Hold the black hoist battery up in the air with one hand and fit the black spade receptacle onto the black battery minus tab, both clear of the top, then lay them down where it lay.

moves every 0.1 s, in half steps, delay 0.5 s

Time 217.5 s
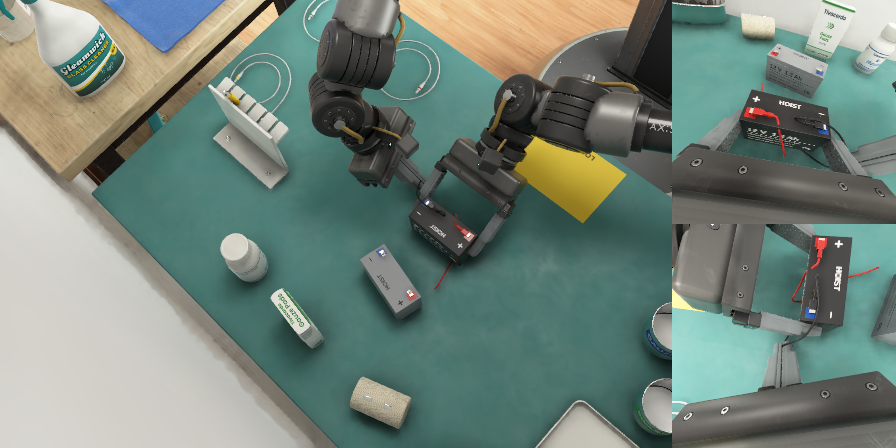C568 R493750357546586479460500409000e496667426 L501749337443556440427500569097e598698339

R497470515501500504500
R497470515502500503500
R497476512502500503500
R501486507
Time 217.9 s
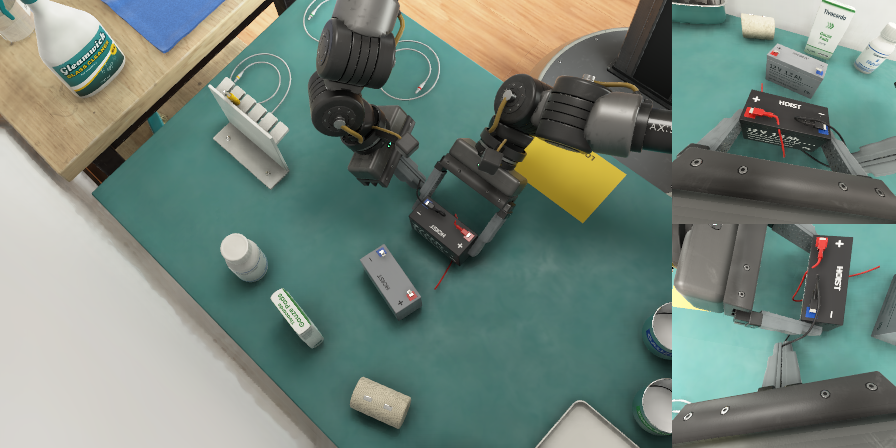C568 R492750358546587480460500408000e496667426 L501749337443556440427500569097e598699339

L500500500501500502500
hold
hold
hold
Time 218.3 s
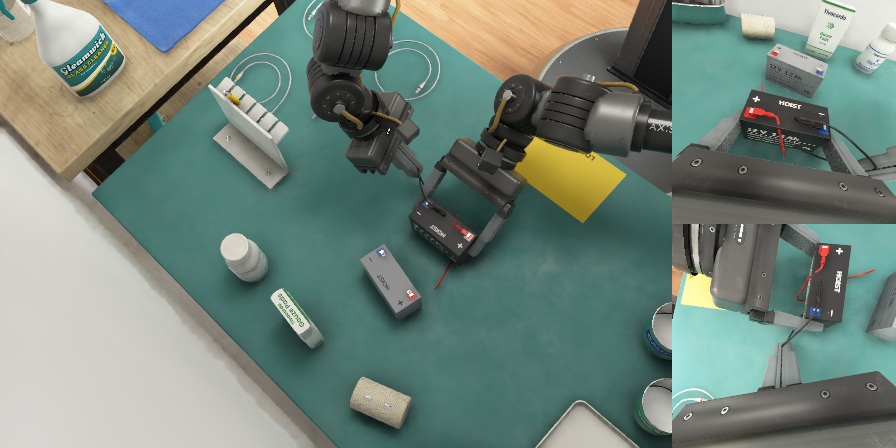C568 R492744360543588481460500408000e492660430 L501749337443556440427501569097e598699339

hold
R499502498
hold
hold
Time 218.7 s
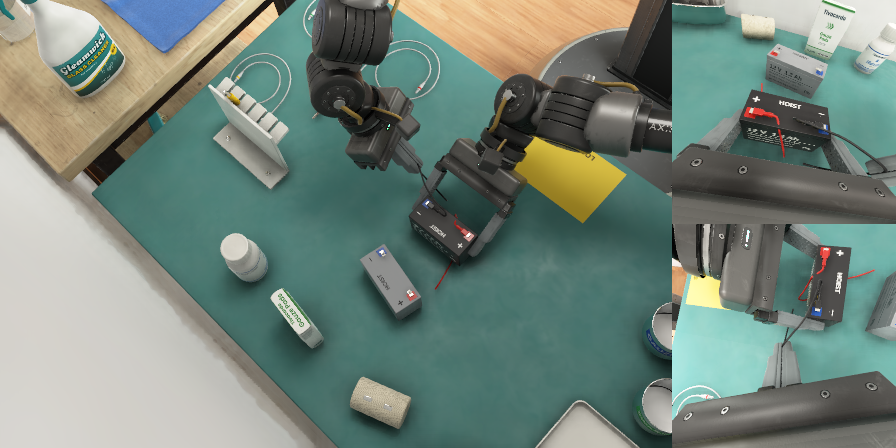C568 R492743361543588481460500408000e491659431 L501749337443556440427500569097e598698339

hold
L499502498502500499513
hold
hold
hold
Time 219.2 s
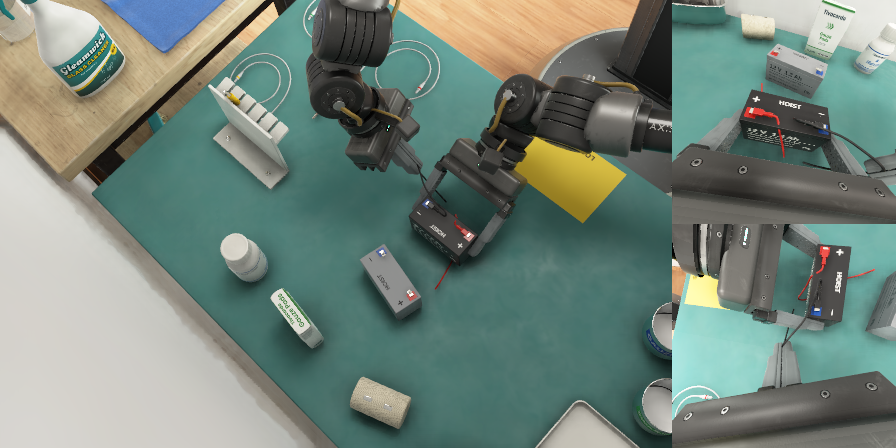C568 R492744361543588481460500408000e492659430 L501749337443556440427500569097e598698339

R500500500 L501498502
R501504502 L505494506
R501510502 L512490511
R503518500 L519482521
R503522500 L528472529498500501500
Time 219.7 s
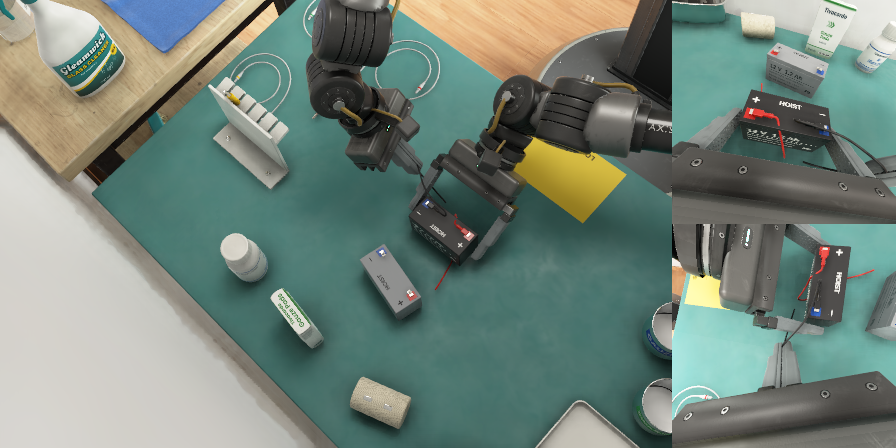C568 R492744361543588481460500408000e492659430 L500749337443556440427500569110e598699339

R502520503 L537464540
R502516503500500500514 L543458548
L546454551
R501502502500500500522 L544454549
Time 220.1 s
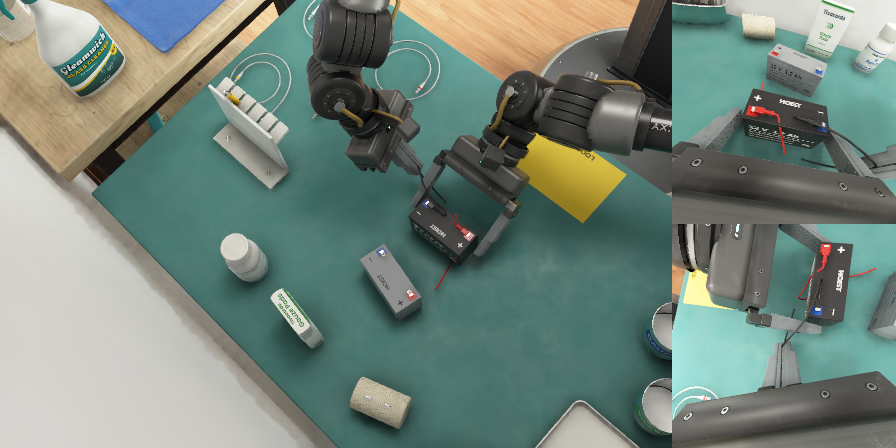C568 R492745361543588481460500408000e492660430 L502748338443556440427500569110e599699339

L537464537e514568553
L526476526e508546542
R496492501 L513486513
R490482503
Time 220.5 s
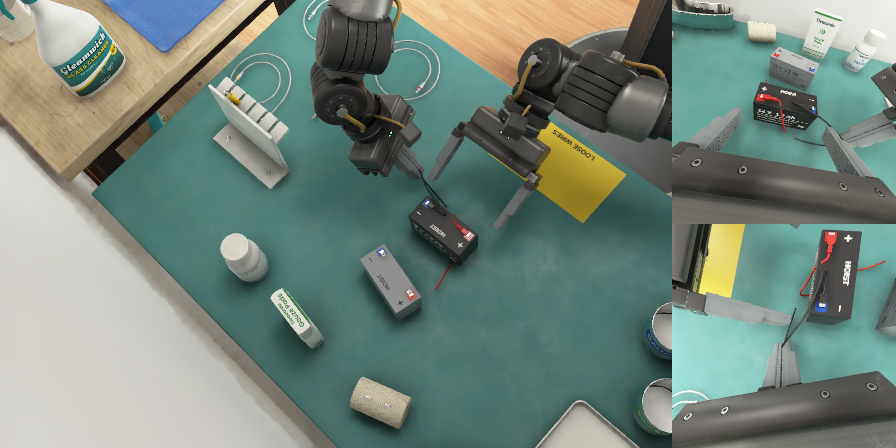C568 R492749361543588481460500408003e492663430 L510740347443556440428500569110e603708340

R482464507
R476448512500500500503
R471436515 L501500502
R468430515
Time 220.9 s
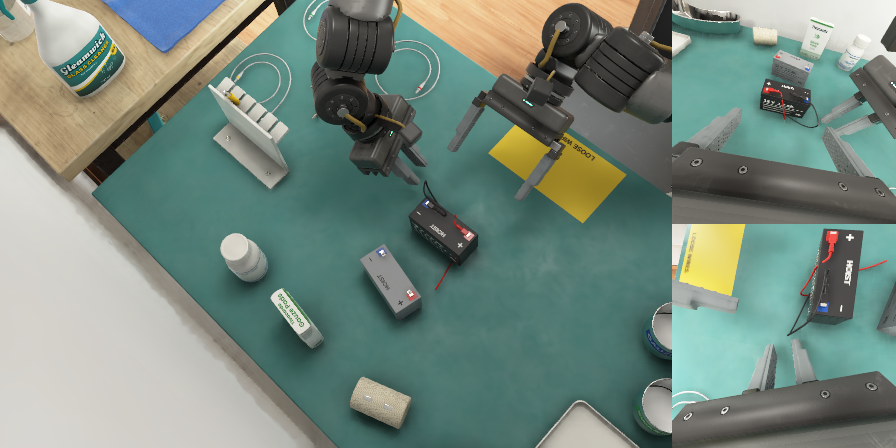C568 R492749361543588481460500408022e492663430 L516734353443556440428500569110e607722350

R472442512
R481460508 L500500500
R491482505
hold
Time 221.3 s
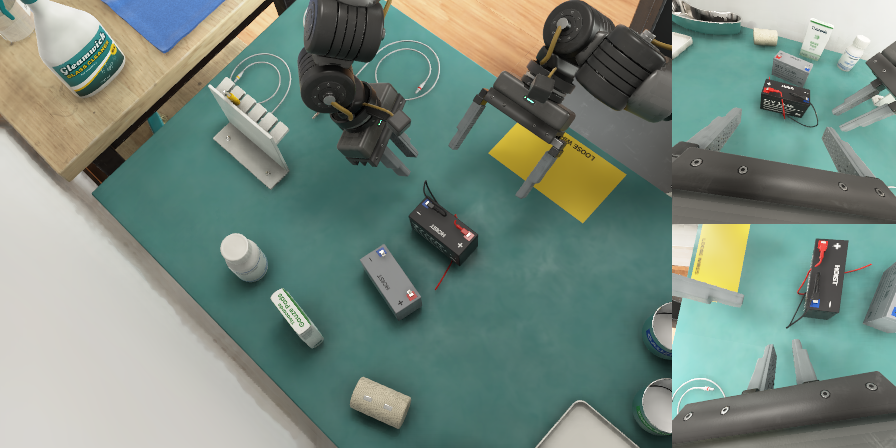C568 R488741363543588481460500408025e490658432 L516733353443556440427500569110e607723351

hold
hold
hold
R500498500
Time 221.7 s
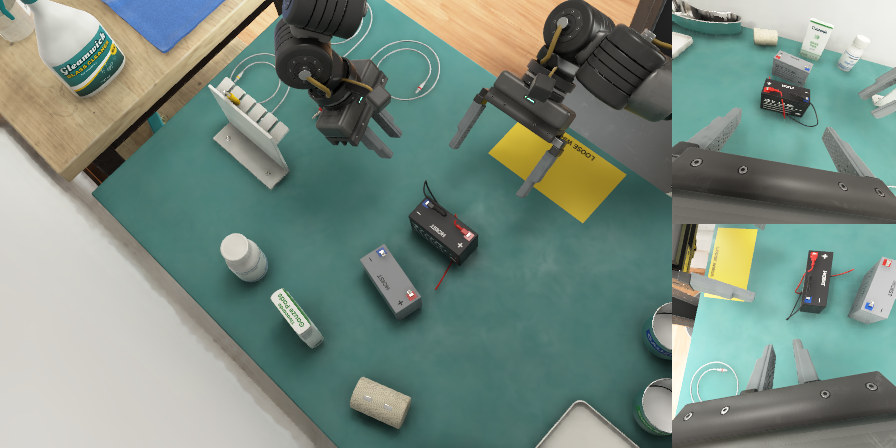C568 R483730365543588481460500408025e489651434 L517734354443556439427500569110e607723351

hold
hold
hold
hold
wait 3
